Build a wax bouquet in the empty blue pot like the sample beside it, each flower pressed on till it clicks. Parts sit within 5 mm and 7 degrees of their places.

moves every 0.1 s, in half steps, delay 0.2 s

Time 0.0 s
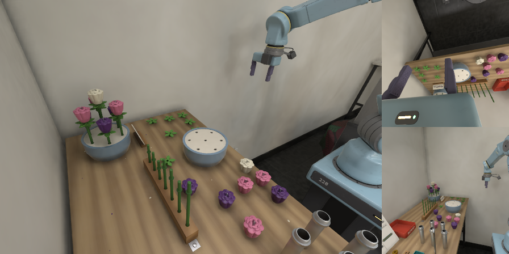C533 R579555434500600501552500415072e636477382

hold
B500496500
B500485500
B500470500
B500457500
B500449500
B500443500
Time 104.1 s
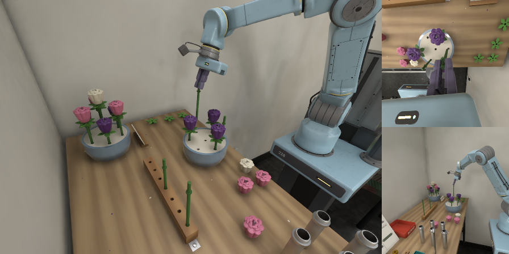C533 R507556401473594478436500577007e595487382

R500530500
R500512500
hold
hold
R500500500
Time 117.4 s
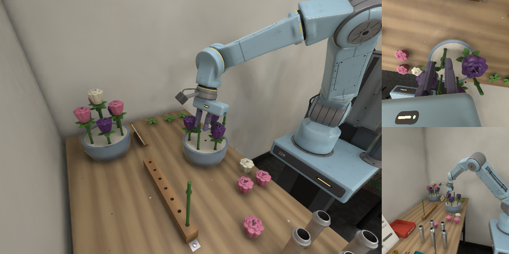C533 R508577376484597480422500563022e590497367

R491452549500494500500
R485468582502488500540
R479486600501482498540
R480498606501480498540
R480512607502478500532
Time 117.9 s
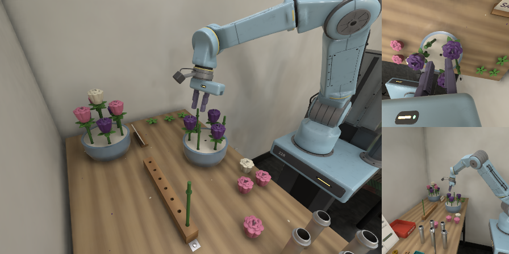C533 R505566387485597480420500559022e589493375

R480520604500476500500
R480528604502474500500
R481538601502474500500
R484548594502476500500
R483558592502476500500
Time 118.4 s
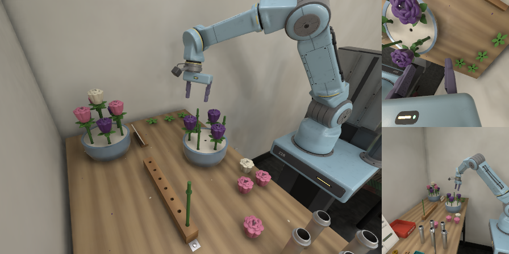C533 R500571418491597478408500538063e576497391

R483568582502476500500
R487578575502478500500
R490588560502480500500
R492592545502482500500e457554527
R496588526502488500500
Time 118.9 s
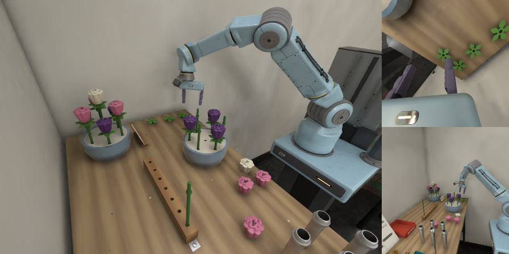C533 R496589441497597478401501517063e562508407

R499576513
R499554504500498502500
R500532500
R500514500
hold
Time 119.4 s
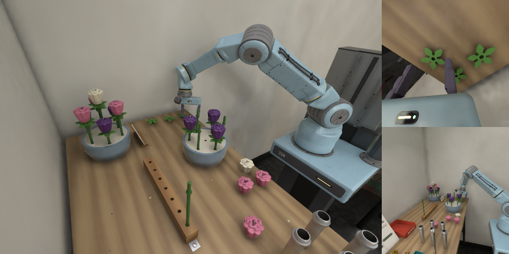C533 R495608446498598478400500509063e553519412

hold
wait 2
R504510499500502500500
R508520498
R506526499
R502526500
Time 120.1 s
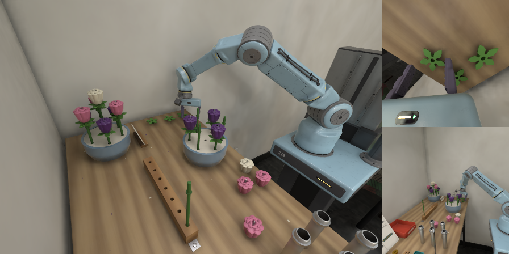C533 R496610446498598478400500509063e552520412

R502520501
R504510501500500500485
R504504501
R504502499
hold
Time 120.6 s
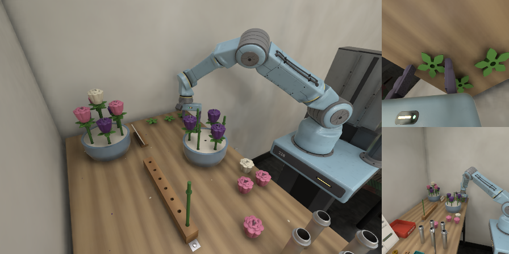C533 R497616446498598478400500510063e551522412

hold
hold
R500500500500500500495
hold
hold
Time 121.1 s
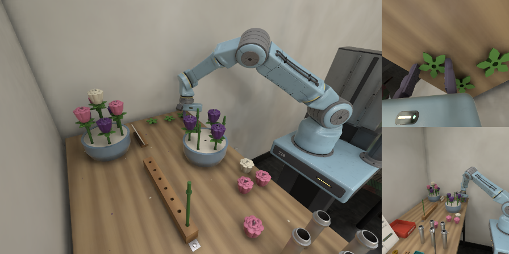C533 R497616446498598478400500510052e551522412

R500484500
R500466498500502500500
R500444492500512500500
R503430485500522500500
R505426478500528500500
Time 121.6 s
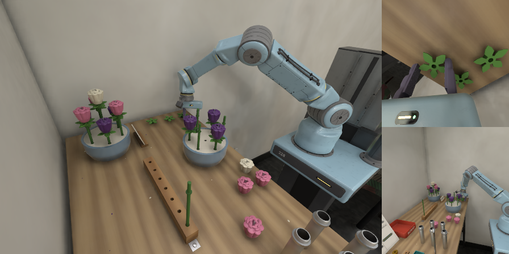C533 R497611446498598478401500512052e553520411

R506430474500534500500
R507438470498536500500
R507442468500536500500
R508446465500536498500
R507450461500536500500
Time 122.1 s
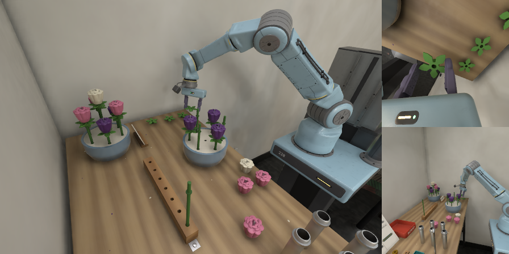C533 R499592439491598480408500540052e561509403

R510454463500538500500
R511454460500538500500
R510456456500536500500
R510458454500536500500
R513458452500536500500e536488446
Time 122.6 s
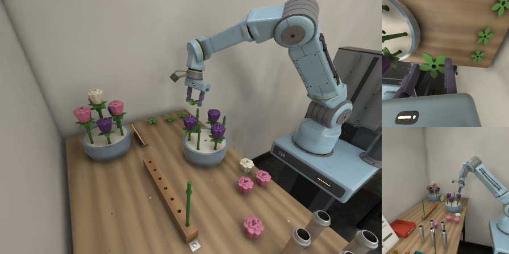C533 R501579428485598485428500570052e570502392

R514458447500536500500
R515462441500536500500
R518466436498534500500
R517482442500524500500
R514500454500514500500
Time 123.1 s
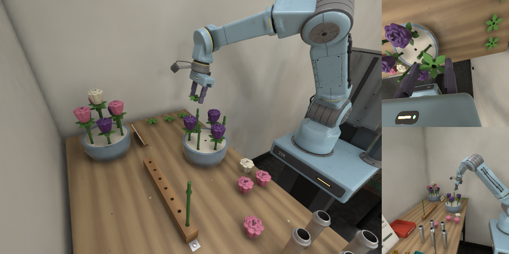C533 R504568414480598491456500590052e581498377

R506518474
R502520491
R500514500
hold
hold
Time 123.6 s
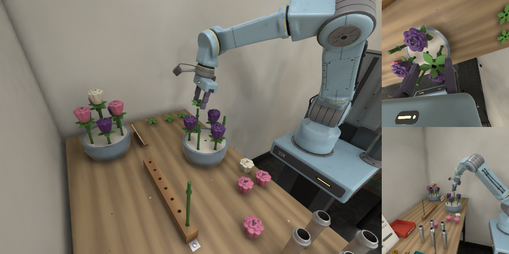C533 R507569406479598492464500593052e586498369

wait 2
R499504502
R499508502
R499510502
R499510502
R500510500
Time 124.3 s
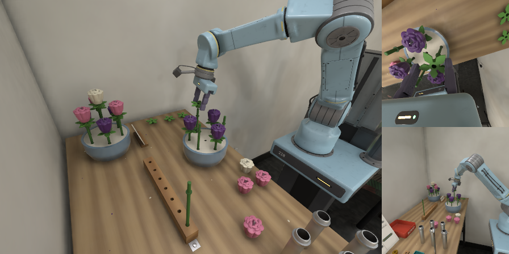C533 R507571406479598492464500593052e586499369

R500510500
R500510500
R500510500
R500510498
R500510500
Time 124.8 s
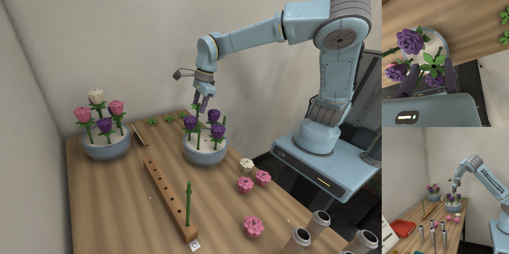C533 R506573407479598492464500593052e584500369

R500510500
R500510500
R500510500
R500510500
R500510500
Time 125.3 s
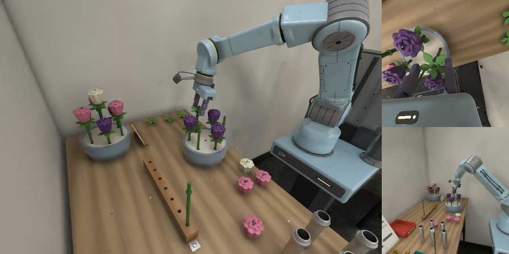C533 R506576406480598492464500593052e584501368

R500510500
R500510502
R500510502
R500508500
hold
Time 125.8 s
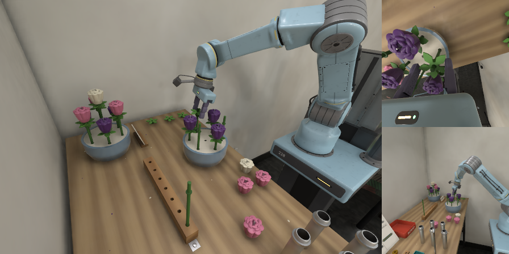C533 R507579406479598492464500593052e583502368

hold
hold
R500500500500500500512
hold
hold
hold
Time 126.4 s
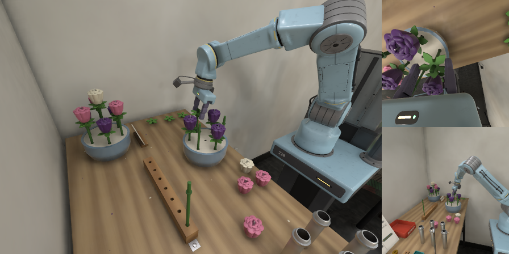C533 R507579406479598492464500593055e582502368

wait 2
R499490504
R496476509
R494456510
R491444513500496500500
R477454524501476498500
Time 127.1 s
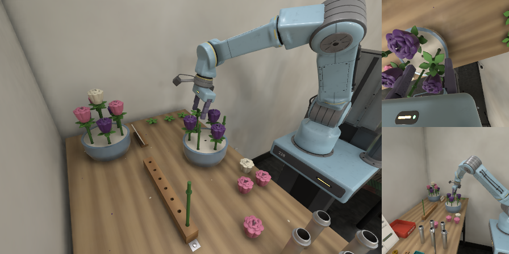C533 R506577407479598492464500593064e583501369

R464472539503454495500
R460496547503444495500
R461508544501442498500
R464516539503440497500
R466520539503440497500
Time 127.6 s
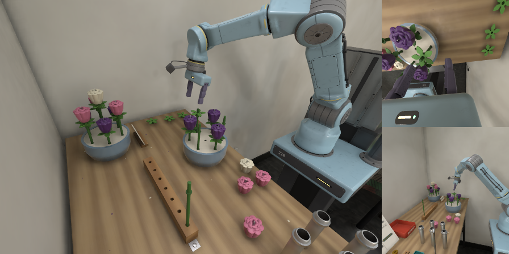C533 R499568415485598488439500579064e577499381

R470524538503440497500
R472526536503440497500
R473526533504440499500
R471528534504440499500
R473530533506440501500
